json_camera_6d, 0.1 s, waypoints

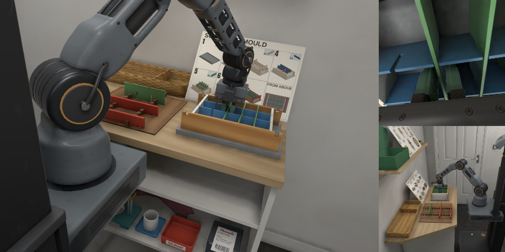R 127 -43 882, -11 88 45, 95 23 -23, 14. Base. Camera 415, 11 -88 -46
{"arm": {"position": [0.127, -0.043, 0.882], "rotation": [0.304, -0.406, 0.862, 0.947, 0.230, -0.226], "gripper": 0.014}, "base": [0.000, 0.000, 0.000]}

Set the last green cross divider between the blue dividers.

{"arm": {"position": [0.124, -0.102, 0.863], "rotation": [0.303, -0.417, 0.857, 0.947, 0.232, -0.223], "gripper": 0.014}, "base": [0.000, 0.000, 0.000]}
